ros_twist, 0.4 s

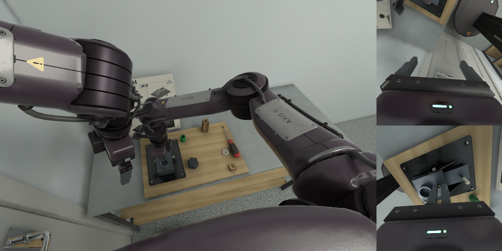R 486 -11 89, 0 0 -100, 95 -30 0, 9. L 354 102 373, -2 28 -96, -95 -30 -6, 110. Base. Head -17 52. Camera 127 -21 753, 58 -18 -79, -29 -96 0

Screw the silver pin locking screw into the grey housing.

right_twist: {linear: {x: -0.001, y: 0.001, z: 0.000}, angular: {x: -0.01, y: -0.01, z: -2.08}}
right_gripper: {position: 0.000}
left_twist: {linear: {x: 0.000, y: -0.001, z: 0.000}, angular: {x: 0.00, y: 0.00, z: 0.00}}
left_gripper: {position: 0.110}
cmd_vel: {linear: {x: 0.000, y: 0.000}, angular: {z: 0.000}}
head: {pan: 0.00, tilt: 0.00}
